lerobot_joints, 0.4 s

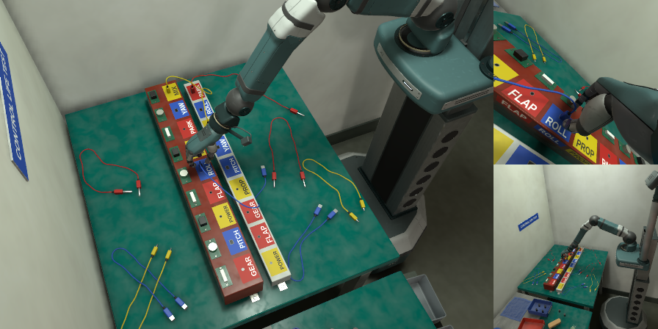R joints 2 61 89 -11 -2, 714 -14 110, 8 -2 -100, 100 -2 8, 14, tips 15 26 124, 15 68 126, 6 43 73. Torso joints 783. Base. Camera 879 729 1226, -21 -51 -83, -92 38 0
{"j1.pos": 2.5, "j2.pos": 61.1, "j3.pos": 88.9, "j4.pos": -11.4, "j5.pos": -1.5, "grip.pos": 14, "thumb_x.pos": 15.4, "thumb_y.pos": 26.4, "thumb_z.pos": 124.3, "index_x.pos": 15.1, "index_y.pos": 67.8, "index_z.pos": 125.6, "middle_x.pos": 6.0, "middle_y.pos": 42.7, "middle_z.pos": 73.2, "t1.pos": 782.6, "forward.pos": 0.0, "left.pos": 0.0, "turn_left.pos": 0.0}

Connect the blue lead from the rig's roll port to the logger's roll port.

{"j1.pos": 2.5, "j2.pos": 54.3, "j3.pos": 92.4, "j4.pos": -8.0, "j5.pos": -1.5, "grip.pos": 15, "thumb_x.pos": 15.3, "thumb_y.pos": 26.6, "thumb_z.pos": 124.3, "index_x.pos": 15.5, "index_y.pos": 67.4, "index_z.pos": 125.6, "middle_x.pos": 6.3, "middle_y.pos": 42.9, "middle_z.pos": 73.4, "t1.pos": 782.5, "forward.pos": 0.0, "left.pos": 0.0, "turn_left.pos": 0.0}
